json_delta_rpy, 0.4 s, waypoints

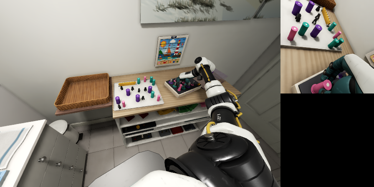R 436 -624 102, 1 -1 -100, 85 53 0, 14, tips 16 31 124, 24 59 125, 6 61 125, -10 43 56, -22 42 51. Base. Head -29 46. Camera 67 -45 641, 60 -33 -73, -48 -88 0

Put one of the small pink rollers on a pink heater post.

{"arm": {"position": {"x": 0.2, "y": -0.2, "z": 3.3}, "rotation": {"roll": 0.1, "pitch": 0.1, "yaw": 0.0}, "grip": 0.29, "thumb": {"thumb_x": 0.0, "thumb_y": -8.5, "thumb_z": 0.0}, "index": {"index_x": 0.1, "index_y": 10.9, "index_z": -0.2}, "middle": {"middle_x": -0.4, "middle_y": 9.0, "middle_z": 0.0}, "ring": {"ring_x": 0.0, "ring_y": -1.0, "ring_z": 2.0}, "little": {"little_x": 0.0, "little_y": -1.0, "little_z": 1.0}}}
